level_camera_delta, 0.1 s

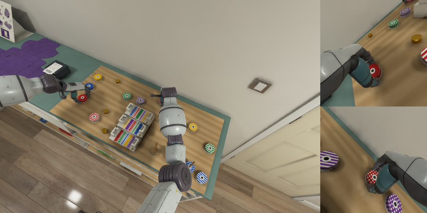R 115 910 681, 0 100 0, 11 0 99, 54, tips 22 20 154, 30 95 155, 6 95 155. L -456 911 665, 0 100 1, -61 1 -80, 54, tips 21 -20 154, 30 -95 155, 5 -94 155. Base. Camera 944, 9 82 57, 99 -10 0

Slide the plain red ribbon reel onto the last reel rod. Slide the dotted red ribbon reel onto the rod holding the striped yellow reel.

R500491499500500500481t503542487i499475494m500488496 L501490500500500500482t504458488i500526494m501513496 B500500500
